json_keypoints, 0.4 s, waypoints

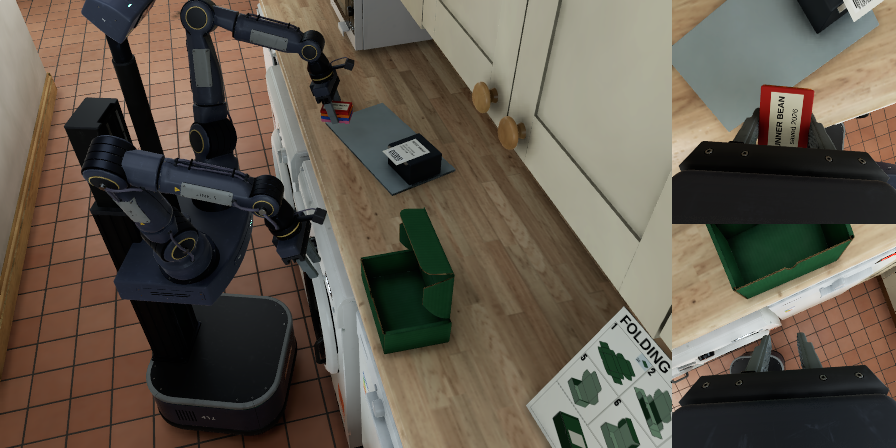R 440 -299 139, 37 2 -93, 2 -100 -2, 36. L 416 317 133, 28 -3 -96, -9 -100 0, 57. Base. Camera 653 -1209 1164, -12 71 -69, 99 13 -5
{"right": {"points": [395.5, -302.0, 249.9, 439.6, -271.6, 139.0, 440.6, -327.3, 138.1]}, "left": {"points": [382.3, 320.2, 247.7, 412.4, 278.5, 132.6, 419.2, 355.6, 132.4]}, "base": [0.0, 0.0, 0.000]}

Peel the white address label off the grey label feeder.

{"right": {"points": [438.1, -228.1, 244.1, 504.1, -192.2, 146.5, 497.0, -246.7, 137.5]}, "left": {"points": [382.3, 320.6, 247.7, 412.7, 281.6, 132.6, 418.9, 353.0, 132.4]}, "base": [-0.1, 0.2, 0.000]}
